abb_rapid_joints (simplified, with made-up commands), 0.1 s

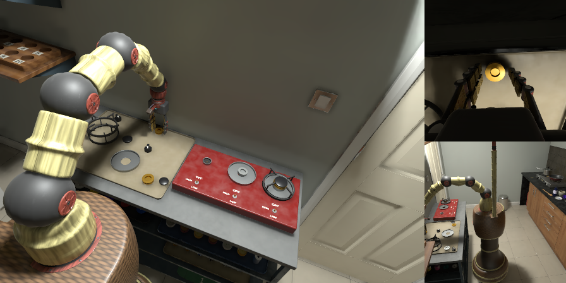R joints -5 47 28 61 0 43 7, 744 64 35, 1 0 -100, -4 -100 0, 59. Torso joints 304. Base. Camera -166 -377 912, 72 11 -68, 28 -95 14
MoveAbsJ [-5.1,47.0,27.9,61.1,0.0,43.2,7.5], v10, fine, tool0;
g_MoveTo 59.0;
Set_torso [304.2];
Set_base [0.0,0.0,0.0];

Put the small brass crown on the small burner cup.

MoveAbsJ [-5.1,47.0,28.1,61.2,-0.1,42.6,7.6], v20, fine, tool0;
g_MoveTo 33.0;
